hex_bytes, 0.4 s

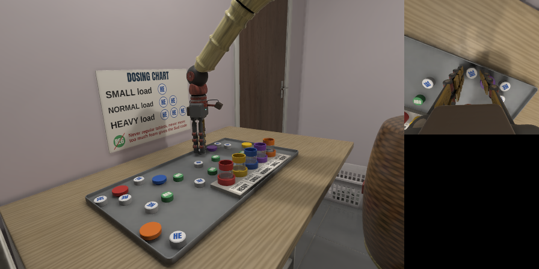R -18 278 853, 0 100 0, 28 0 96, 43. Camera 316, -1 26 97, 100 5 0

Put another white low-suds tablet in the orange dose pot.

8058078498017F7800CAD
